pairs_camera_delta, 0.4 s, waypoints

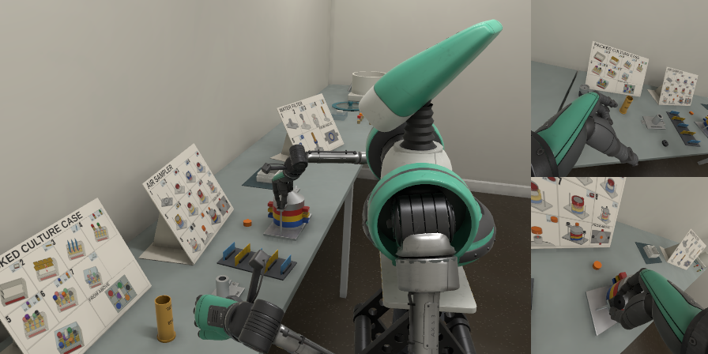R 52 90 1691, 2 93 36, -39 -32 86, 11, tips 16 29 124, 15 65 125, 7 45 63, -10 42 56, -22 42 51. L -77 252 968, 15 24 96, 98 7 -17, 68, tips 15 9 124, 15 -103 125, 6 -44 74, -10 -40 66, -21 -39 60. Base. Camera 828, -1 -93 -36

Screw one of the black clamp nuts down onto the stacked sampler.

R: rotation rx=+0.5 ry=+9.2 rz=+3.5 grip=+1 thumb thumb_x=+0 thumb_y=+0 thumb_z=+0 index index_x=+0 index_y=+2 index_z=+0 middle middle_x=+0 middle_y=+0 middle_z=+0 ring ring_x=+0 ring_y=+0 ring_z=+0 little little_x=+1 little_y=-1 little_z=+0 | L: position x=-1 y=+0 z=+0 rotation rx=-0.3 ry=+0.2 rz=-0.4 grip=-1 thumb thumb_x=+0 thumb_y=+0 thumb_z=+0 index index_x=+0 index_y=+0 index_z=+0 middle middle_x=+0 middle_y=+1 middle_z=-1 ring ring_x=+0 ring_y=+0 ring_z=+0 little little_x=+0 little_y=+0 little_z=+0 | base forward=+0 left=+0 turn_left=+0.0
